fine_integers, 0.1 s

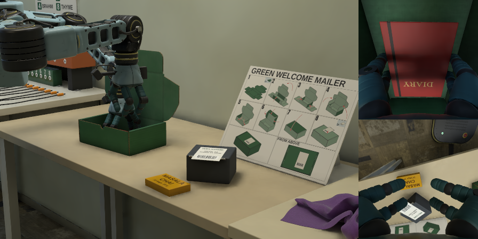R 333 -362 199, 0 0 -100, -9 100 0, 36, tips 19 -26 110, 19 26 110, -19 26 111, -19 -26 110. L 434 69 29, 0 0 -100, 90 43 0, 105, tips 18 61 133, 19 -60 133, -19 -60 133, -19 60 133. Base. Camera -58 -1722 524, 35 91 -23, 93 -37 -1
33264,-36190,19887,-1366,31370,31,3580,1858,-2611,11040,1857,2589,11019,-1857,2628,11104,-1857,-2587,11017,43420,6867,2919,16727,26577,-12,10520,1826,6130,13259,1857,-6010,13301,-1857,-6004,13291,-1857,6032,13258,0,0,0

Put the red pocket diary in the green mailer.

33255,-36174,19920,-1368,31366,3,3554,1859,-2697,10983,1857,2604,11010,-1857,2643,11103,-1857,-2640,11006,43200,6704,9506,16679,26618,-8,11170,1826,6527,13115,1857,-6508,13102,-1857,-6501,13093,-1857,6226,13112,17,1,-2
